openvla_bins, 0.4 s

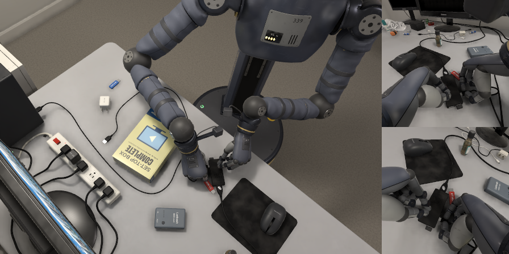R 48 139 1099, 24 17 95, 12 97 -20, 0, tips 17 35 107, 19 55 108, 6 45 63, -10 43 57, -22 41 52. L 100 122 1082, -57 49 66, -21 -86 46, 0, tips 15 -45 124, 16 -55 126, 7 -44 67, -10 -42 60, -22 -40 54. Base. Camera 1028, 7 -47 -88

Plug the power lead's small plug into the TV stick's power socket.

130 128 128 126 130 134 0 129 131 127 129 125 127 128 128 127 128 128 128 128 128 127 128 128 128 128 128 128 0 128 128 128 128 128 128 128 128 128 128 128 128 128 128 128 128 128 128
